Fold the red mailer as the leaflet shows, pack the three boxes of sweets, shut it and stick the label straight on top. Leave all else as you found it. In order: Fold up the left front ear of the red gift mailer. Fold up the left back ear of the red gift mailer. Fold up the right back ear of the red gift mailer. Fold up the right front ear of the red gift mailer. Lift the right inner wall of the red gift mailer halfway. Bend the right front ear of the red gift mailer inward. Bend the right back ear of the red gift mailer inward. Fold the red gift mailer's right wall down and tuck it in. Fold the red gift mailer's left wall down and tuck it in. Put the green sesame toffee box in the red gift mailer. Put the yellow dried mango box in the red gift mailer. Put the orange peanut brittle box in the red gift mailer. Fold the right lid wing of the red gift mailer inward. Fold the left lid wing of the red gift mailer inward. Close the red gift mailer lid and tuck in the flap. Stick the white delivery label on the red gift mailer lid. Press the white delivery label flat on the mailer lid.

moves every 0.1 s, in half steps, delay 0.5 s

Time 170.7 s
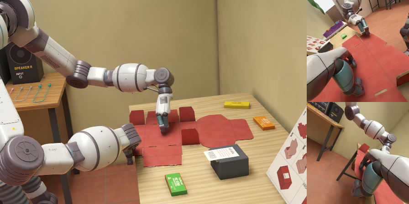C520 R458708653501594533503467594026t524526633i525590635m509554593e391641527 L495706706500600498502502600026t524474633i525410635m508446593e395648767

R502472514
R503474518
R504474522
R503476528 Li499493504
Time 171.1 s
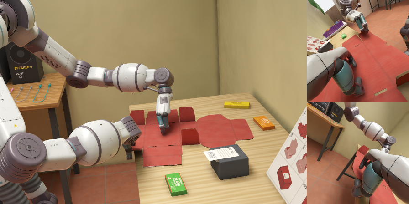C520 R458703653501595531502468595026t524526633i525590635m509554593e393638526 L495706706500600498502502600026t524474633i525410635m508446593e395648767

R504480534
R504486546496500501500
R506494556492500501500t499500500
R512506557486500500500
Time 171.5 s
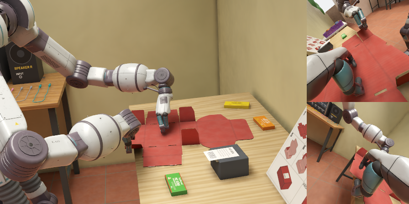C520 R458697656501595531502469595026t525526633i525590635m509554593e395637526 L495706706500600498502502600026t524474633i525410635m508446593e395648767

R516516556484500501500
R517520554484500501500
R515524552486500500500
R516528548490500500500 Li498493504
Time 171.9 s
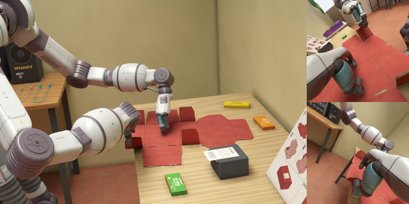C520 R459692663501595530502470595026t525526633i525590635m509554593e400637530 L495707706500600498502502600026t524474633i525410635m508446593e395648767

R511534543494500499500 Lt500501500
R510538535e512512534
R506540525
R503538516
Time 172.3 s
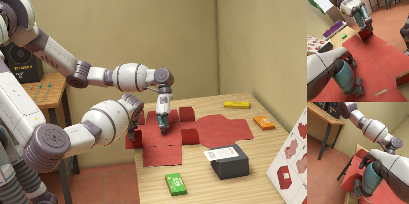C520 R461695675500598520502480598026t524526633i525590635m509554593e409639541 L496707706500600498502502600026t524474633i525410635m508446593e395648767

R502532510
R501524506500500500500t500500501 Lt500500501
Li498492505
hold
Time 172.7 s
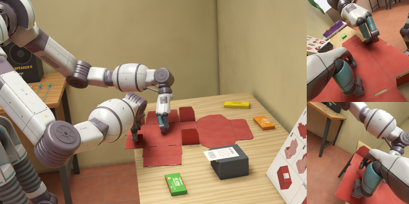C520 R464701684500599514502486599026t524526633i525590635m509554593e414642552 L495707706500600498502502600026t524474633i525410635m508446593e395648767

R501514504
R500480490498500500500t500499503
R501438471492500501500
R507406456t500499502
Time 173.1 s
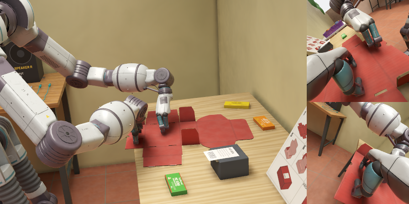C520 R464705685501599513503487599025t524527631i525590635m509554593e414643554 L495707705500600498502502600026t524474633i525410635m508446593e395648766

R507406446
R514434429t500500499
R527462410
R536484401
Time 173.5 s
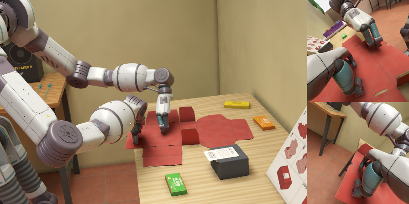C520 R463704684500599511502489599025t524527633i525590635m509554593e415642553 L495707706500600498502502600026t524474633i525410635m508446593e395648767

R539498398e477464435
R541508398
R546514401
R551526410502500500500
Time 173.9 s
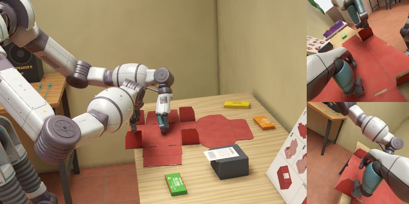C520 R465686673501600509503491600026t524526634i525590635m509554593e416634542 L495707706500600498502502600026t524474633i525409635m508446593e395648767

R561538416504500499500
R566546422504500501500
R565554428502500502500
R552570448498500500500e505512515
